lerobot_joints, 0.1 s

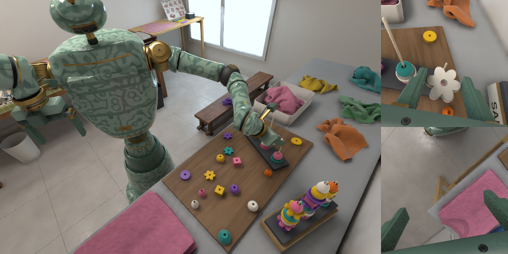R joints 126 32 -97 110 -98 110 -139, 398 -106 369, 0 0 -100, 0 100 0, 110. L joints 57 65 -53 87 81 -136 -22, 457 611 193, -8 73 -68, 99 11 0, 50. Torso joints 346. Base. Camera 867 227 733, -72 10 -68, 22 97 -9
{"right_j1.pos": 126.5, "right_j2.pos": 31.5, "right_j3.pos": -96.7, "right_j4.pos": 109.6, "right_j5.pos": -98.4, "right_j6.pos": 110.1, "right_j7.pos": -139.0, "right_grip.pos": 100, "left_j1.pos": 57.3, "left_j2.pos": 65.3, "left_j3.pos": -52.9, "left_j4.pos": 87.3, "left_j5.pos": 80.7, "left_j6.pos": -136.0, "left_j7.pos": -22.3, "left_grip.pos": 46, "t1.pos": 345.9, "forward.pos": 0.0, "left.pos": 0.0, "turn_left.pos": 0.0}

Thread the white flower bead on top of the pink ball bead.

{"right_j1.pos": 126.5, "right_j2.pos": 31.5, "right_j3.pos": -96.7, "right_j4.pos": 109.6, "right_j5.pos": -98.5, "right_j6.pos": 110.1, "right_j7.pos": -139.0, "right_grip.pos": 100, "left_j1.pos": 57.2, "left_j2.pos": 65.3, "left_j3.pos": -52.9, "left_j4.pos": 87.2, "left_j5.pos": 80.5, "left_j6.pos": -135.6, "left_j7.pos": -22.7, "left_grip.pos": 35, "t1.pos": 346.0, "forward.pos": 0.0, "left.pos": 0.2, "turn_left.pos": 0.0}
